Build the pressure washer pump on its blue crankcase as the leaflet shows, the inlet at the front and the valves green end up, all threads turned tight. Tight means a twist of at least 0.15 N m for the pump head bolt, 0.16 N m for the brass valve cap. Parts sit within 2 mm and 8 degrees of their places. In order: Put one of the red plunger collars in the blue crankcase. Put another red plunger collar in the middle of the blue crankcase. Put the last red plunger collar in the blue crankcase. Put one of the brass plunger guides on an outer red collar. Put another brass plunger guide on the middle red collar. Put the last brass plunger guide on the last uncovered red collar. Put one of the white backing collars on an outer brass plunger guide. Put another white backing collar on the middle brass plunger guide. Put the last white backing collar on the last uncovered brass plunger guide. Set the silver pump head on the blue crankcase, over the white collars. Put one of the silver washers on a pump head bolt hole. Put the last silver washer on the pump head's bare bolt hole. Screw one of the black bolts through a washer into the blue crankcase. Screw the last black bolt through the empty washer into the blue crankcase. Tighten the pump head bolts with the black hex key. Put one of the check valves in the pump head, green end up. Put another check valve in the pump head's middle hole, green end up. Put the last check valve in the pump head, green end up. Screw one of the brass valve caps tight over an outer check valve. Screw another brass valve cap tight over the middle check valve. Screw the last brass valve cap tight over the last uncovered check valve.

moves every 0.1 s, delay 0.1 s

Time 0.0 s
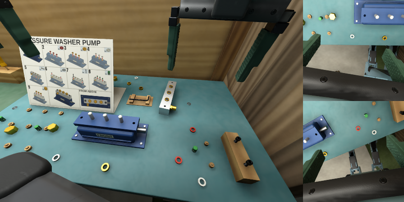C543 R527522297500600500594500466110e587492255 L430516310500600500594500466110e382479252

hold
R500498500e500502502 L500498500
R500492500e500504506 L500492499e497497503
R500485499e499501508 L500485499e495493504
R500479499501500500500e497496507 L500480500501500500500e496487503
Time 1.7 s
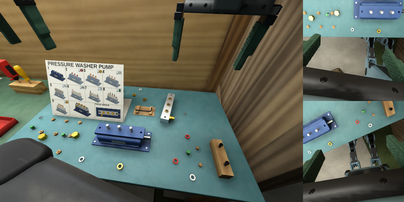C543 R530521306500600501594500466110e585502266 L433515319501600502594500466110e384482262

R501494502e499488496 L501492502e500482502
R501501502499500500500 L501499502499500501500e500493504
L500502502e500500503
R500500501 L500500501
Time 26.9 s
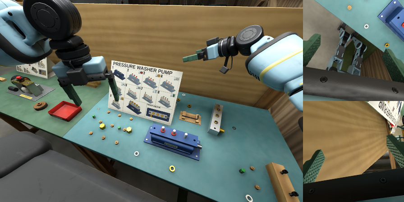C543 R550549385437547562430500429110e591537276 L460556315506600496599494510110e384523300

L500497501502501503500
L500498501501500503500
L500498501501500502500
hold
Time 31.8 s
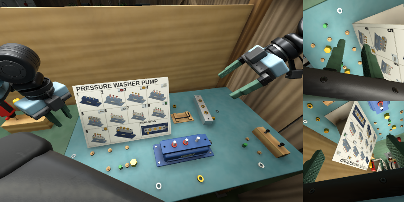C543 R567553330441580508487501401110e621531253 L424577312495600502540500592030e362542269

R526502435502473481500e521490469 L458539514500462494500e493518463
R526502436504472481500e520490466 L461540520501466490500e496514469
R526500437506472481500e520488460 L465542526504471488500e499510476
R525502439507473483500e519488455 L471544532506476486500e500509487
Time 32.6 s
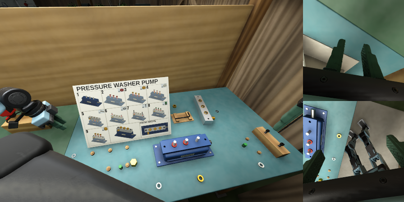C543 R589555274495600497565501424110e638525220 L395614334526595516445501583030e359552252

R504500492 L529510551515494483500e506485534
R501501498500499499500 L527504541513495486500e506486530
L523501532509497491500
L521501527505499496500
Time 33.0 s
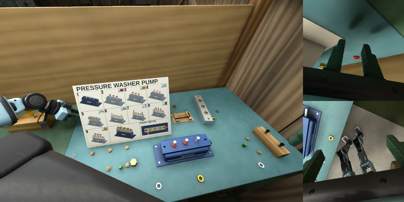C543 R591555269500600500571500430110e640526215 L404620353545582536437501577030e361546266

R500499500 L524501529
L528503532
L529504534e522498540
L528503534
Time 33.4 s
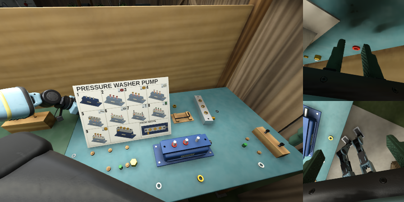C543 R591554269500600500571500430110e640526215 L416621368549577541435500576030e367543280

L528504533
L527503532
L521503525
L514502516
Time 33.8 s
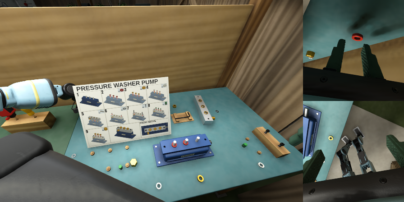C543 R591554269500600500571500430110e640526215 L427622381549577541435500576030e378544296

L506500508
hold
hold
hold
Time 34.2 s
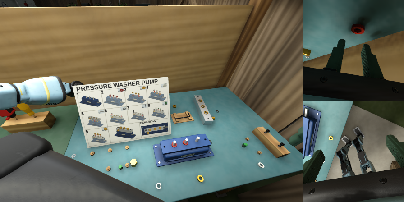C543 R591554269500600500571500430110e640526215 L432623387549577541435500576030e382545300

L498502498
L495504497
L494505496
L496505497
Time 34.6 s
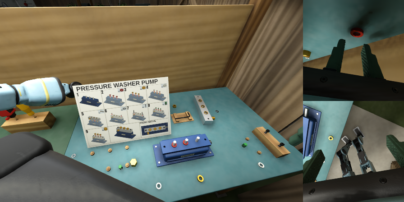C543 R591554269500600500571500430110e640526215 L431624387549577541435500576030e381545300

L499507499
L500509500
L500508500
L499505500
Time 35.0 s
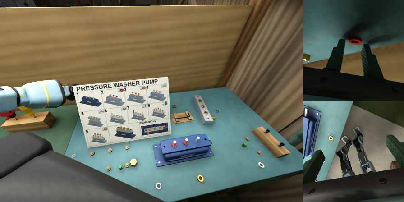C543 R591554269500600500571500430110e640526215 L430627386549577541435500576030e381547299

hold
hold
hold
L500500500500500500480
hold
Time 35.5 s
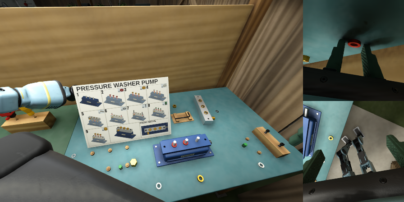C543 R591554269500600500571500430110e640526215 L430628386549577542435500576030e381548300

hold
hold
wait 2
L499493498
L496486495
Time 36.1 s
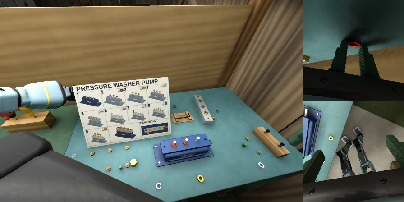C543 R591554269500600500571500430110e640526215 L430628386549577542435500576021e381548300

L487486484
L478489473500500499500
L473492468
L473495467
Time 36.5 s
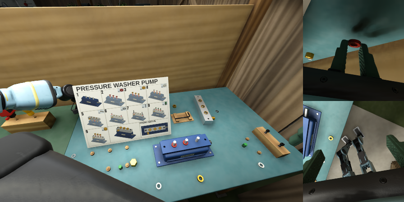C543 R591554269500600500571500430110e639526215 L424623379549577542435500576021e374545292

L473496466
L472496464
L469495460500502500500
Re499500500 L469493456499506501500e483504452
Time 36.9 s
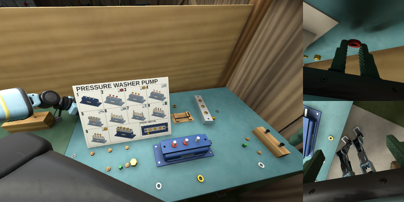C543 R591554269500600500571500430110e640526215 L413621366549576542435500576021e364544274

L476489450497516503500e486505455
L487485446497527505500e492504464
L501479448497536506500e496500477
L511478450496541508500e499499491
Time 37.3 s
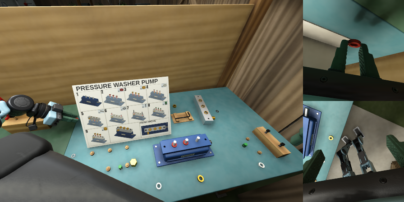C543 R591554268500600500571500430110e640525215 L401615342553580529454499589021e358545255

L519476455498542509500e500498500
L523476460499543508500e501497507
L526476465501543508500e502496514
Re501504501 L529479469501543508500e503497520
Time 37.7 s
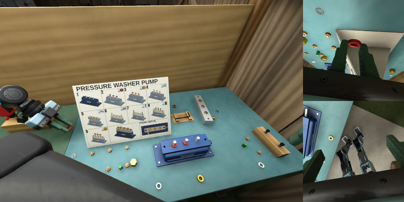C543 R591554269500600500571500430110e640525215 L408605322549587494515499599021e358545253

L531480475502541506500
L533482479503541505500
L535483483504541504500
L537485486504542503500
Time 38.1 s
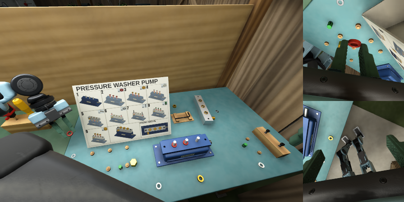C543 R591554268500600500571500430110e640526215 L421596310528592472571500571021e360543263

L539487489504542502500
L541488492504542501500
L541489496503542500500e533487553
L542490498502542499500e539485552
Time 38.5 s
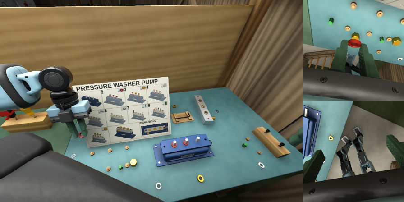C543 R591554268500600500571500430110e640526215 L438590305504595468599500514021e369540284

L542492500502542499500e547486550
L542494500501542499500e552490546
L543493502501542499500e554489540
L544495502500542500500e559490536
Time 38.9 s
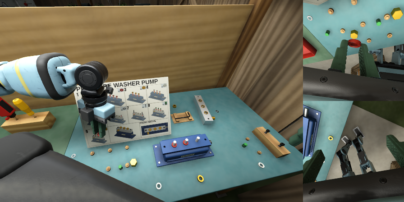C543 R591554268500600500571499430110e640526215 L457587305485596474587500450021e389534306

L544497503499542500500e561493530
L544499503499542501500e561496524
L545500503500542502500e562486517
L544502503500542503500e562481510
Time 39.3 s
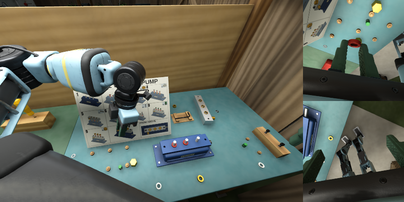C543 R591554268500600500571500430110e639525215 L477585306471595488539500408021e416530320

L544503505500542504500e561478503
L545504505501542504500e558485499
L546506505502542504500e556485494
L546508506502542505500e554486490
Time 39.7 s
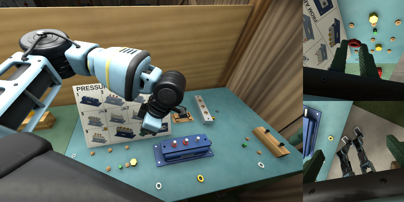C543 R591554269500600500571500430110e640526215 L494586308464593506483500401021e443523322

L546508506504543505500e548494489
L547510506506543504500e540501490
R500500500 L547511506507542504500e536502489
L548511505507541503500e531502489
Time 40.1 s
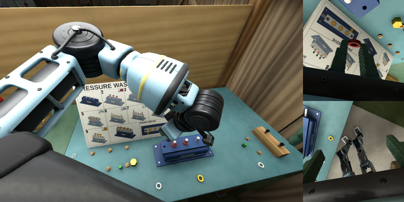C543 R591554269500600500571500430110e640526215 L518590310471588537421500438021e465519318

L549510504508542501500
L549510504509541500500e517508494
L545509503508537499500
L538509502506532499500
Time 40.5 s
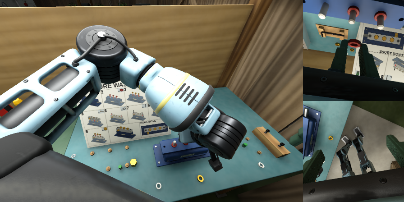C543 R591554269500600500571500430110e640526215 L539595312497581558400500496021e477521313

L527507501504523498500
L516503500503514498500
L507501500501507499500
hold
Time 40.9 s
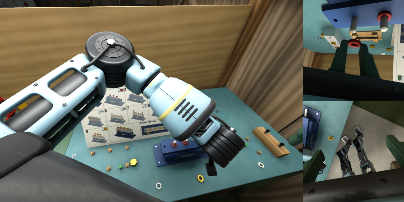C543 R591555269500600500571500430110e640526215 L552597313520577561405499532021e480523313

hold
hold
L501504499
L501508499
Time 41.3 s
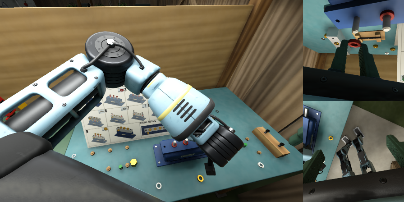C543 R591555269500600500571500430110e640526215 L553597313521577561406500534021e479523313

L501509499500500499500
L500508500
L499509500
L500510500
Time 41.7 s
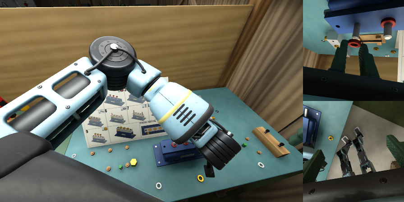C543 R591555269500600500571500430110e640526215 L553601312522577560406500534021e480526313

L501512500
L500515500
L499514500
L500512500500500500511
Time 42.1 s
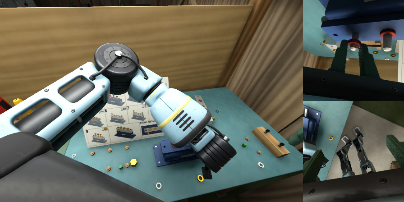C543 R591555269500600500571500430110e640526215 L553606312522577560406500534021e481529313

L500507500
L500502500
hold
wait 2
L499493500
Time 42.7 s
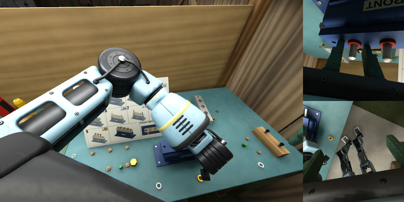C543 R591555269500600500571500430110e640526215 L553609312522576561406500534032e482531313

L499483501
L499472501500498500500e496480499
R499501500 L496465500499494501500e495476498
R496506501 L486462501496482501500e494478498
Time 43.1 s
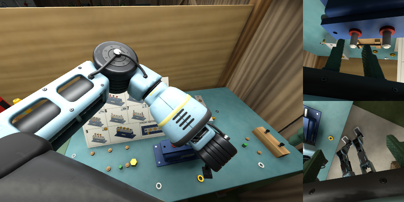C543 R591554268500600500571500430110e640526215 L553602312521577561405500533032e481526313

R491513503500500501460 L475463502493470501500
R482525505500499501460 L465470502491463501500
R474535508500499500460 L459477501490459500500
R468542510500499500460 L455482501490457498500e480495508
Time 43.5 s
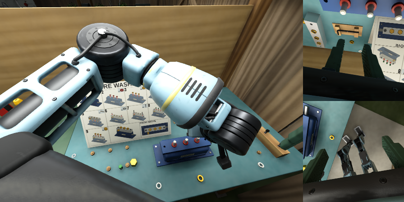C543 R587561270500600500572500430089e639527218 L543587313497582557400501494032e477519313

R465545510500498500463 L455485500491457497500e474493509
R464547509500498500500 L456486500492457496500e471485506
R465547510501498500500 L458485499493457494500e465484506
R465547510501498500500 L460486498494457493500e460492508
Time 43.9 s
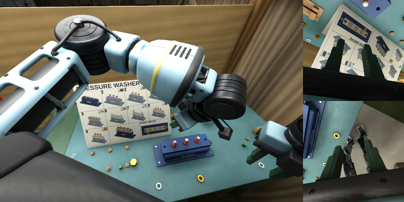C543 R572581274500600499573499432037e635534232 L523579312472590534424501435032e466515316

R466547509500498501500 L461487499495457493500e454496508
R470549509500498501500 L461486500496456492500e451494504
R477553507 L462486499497457492500
R485552505501498500500 L463486499499457493500
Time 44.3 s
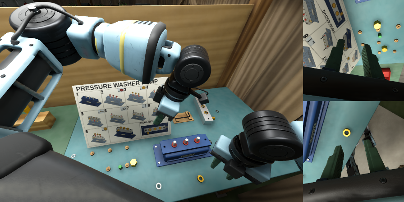C543 R558599277500600499575500434037e627544246 L508573312470595510471501404032e446511319

R492548503 L464486500501457493500
R497535501e495517501 L464485501502458494500e445494488
R499521500 L464485502503458494500e446493483
R501510500 L464485503504457495500
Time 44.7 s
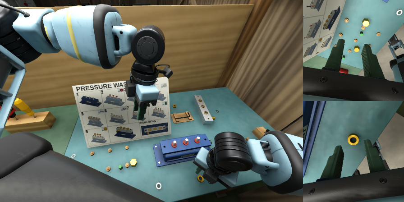C543 R552622279500600500577500436037e623556250 L489567312483598492544500410032e422509316

R501504500500499500500 L464486504504458496500
L464486504505458496500
L464486504505458497500
L466486504505461499500
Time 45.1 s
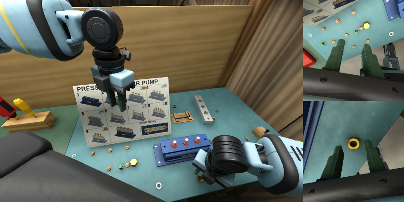C543 R553625279500600500577500436037e623557250 L475561314495600492585500448032e399510307

L470488504505466500500
L480492503503476500500
R500500500 L488495502502486501500
L494498501501494501500
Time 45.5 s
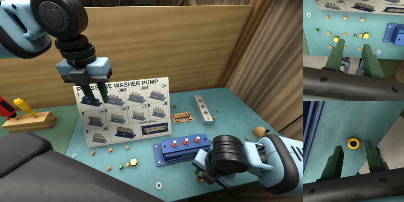C543 R553625279500600500577500436037e623557250 L461555315501600499600499504032e386513298

hold
L500500500500500500500
hold
hold
R499505499
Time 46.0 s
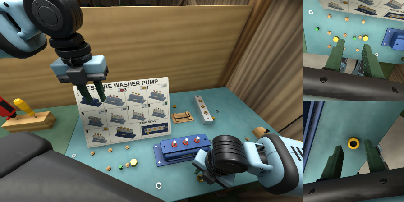C543 R553625279500600500577500436037e623557250 L459555315500600500600500510032e385514297

R499510499
R499512500
R500511500
R500509500
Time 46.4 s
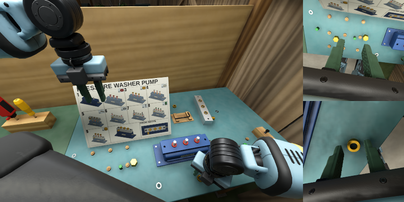C543 R552629279500600500577500436037e622559250 L459555315500600500600500510032e385514297

R500507500
hold
hold
R500500500500500500473
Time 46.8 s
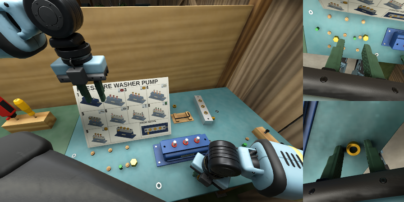C543 R552632279500600500577500436037e622561250 L459555315500600500600500510032e385514297

hold
hold
hold
hold
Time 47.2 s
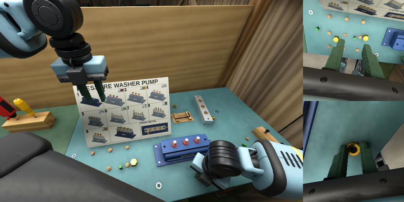C543 R552632279500600500577500436022e622561250 L459555315500600500600500510032e385514297

hold
R500492500
R497482501
R487471502
R475464504e485483523
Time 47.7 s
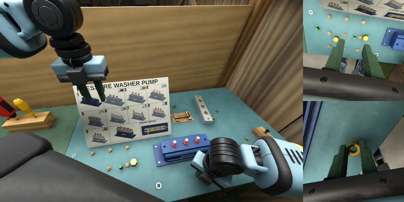C543 R551626279500600500577500436022e622559251 L459555315500600500600500510032e385514297

R462461507e474482533
R454463508e464484536
R454466508e461485533
R458470507e463485527
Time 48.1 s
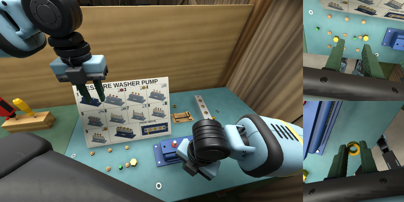C543 R534609282500600500577500436022e611552263 L459554315500600500600500510032e385514297

R469478505
R481486503
R492495501 L501500500
hold
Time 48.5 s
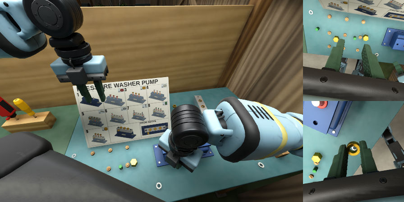C543 R522601284500600500577500436022e598547272 L459555315500600500600500510032e385514297

hold
hold
hold
B501498503
B502494509
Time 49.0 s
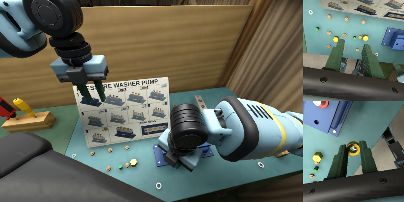C543 R522601284500600500577500436022e598547272 L459555315500600500600500510032e385513297

B503490516
B504486523
B505482529
B507479535
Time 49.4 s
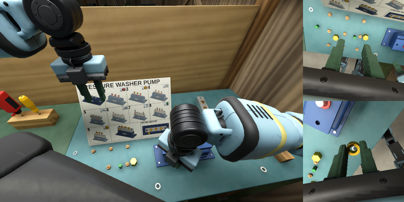C543 R522601284500600500577500436022e598547272 L459555315500600500600500510032e385513297

B508476539
B509473544
B510471549
B511468553
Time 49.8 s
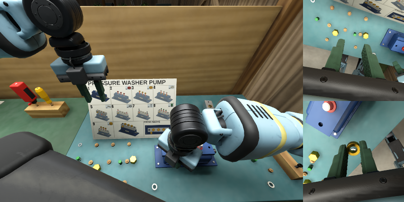C543 R522601284500600500577500436022e598547274 L459555315500600500600500510032e385513295

B511466555
B512465558
B513464560
B513464561
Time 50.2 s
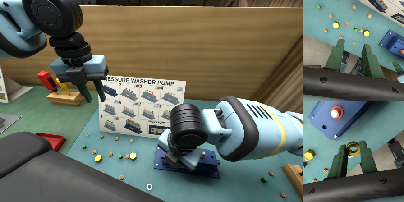C543 R522601284500600500577500436022e598547272 L459555315500600500600500510032e385514297

B513464561
B513464561
B512464560
B512465558
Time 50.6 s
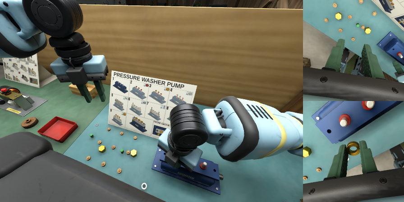C543 R522601284500600500577500436022e598547272 L459555315500600500600500510032e385513297

B512466555
B511469552
B510471548
B509474544
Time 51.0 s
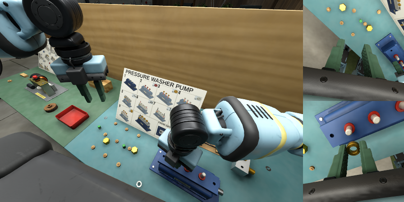C543 R522601284500600500577500436022e597547272 L459555315500600500600500510032e385513297

B507477539
B506480533
R499499500 B505483527
B504487521
